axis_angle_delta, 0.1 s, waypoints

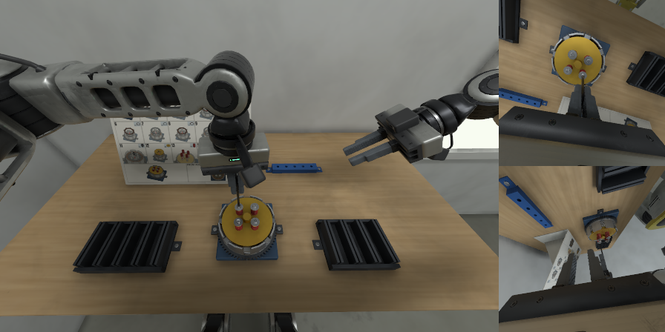R 390 -230 1051, 0 77 -64, -100 0 0, 22. L 327 26 1016, 0 0 -100, -13 99 0, 4. Base. Head 0 47. Camera 120 0 1305, 68 0 -73, 0 -100 0

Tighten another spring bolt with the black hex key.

right position: 0.0 0.0 0.0; rotation: -0.41 -0.87 0.27 0.4
left position: 0.0 0.0 0.0; rotation: 0.01 -0.01 1.00 1.1; gripper: 0.0
base: 0.0 0.0 0.0
head: 0.3 -0.1
